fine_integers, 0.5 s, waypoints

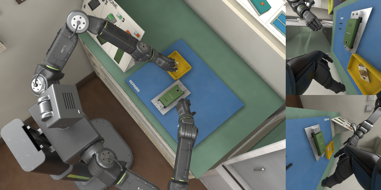R 530 -229 148, 70 0 -71, 0 100 0, 49, tips 13 -2 104, 12 81 105, 6 37 62, -8 34 55, -17 33 50. L 610 -8 149, 71 0 -71, 0 100 0, 48, tips 13 2 104, 12 -81 105, 6 -36 63, -8 -34 56, -18 -33 50. Base. Camera 157 -394 1448, 18 25 -95, 78 -62 -2
53039,-22918,14767,11,23601,-12,4880,1252,-221,10445,1220,8136,10523,562,3702,6188,-789,3423,5528,-1744,3254,4984,60964,-802,14933,-18,23560,-11,4822,1295,231,10419,1237,-8077,10512,564,-3625,6273,-844,-3373,5559,-1826,-3273,5026,0,0,0

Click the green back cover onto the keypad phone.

done
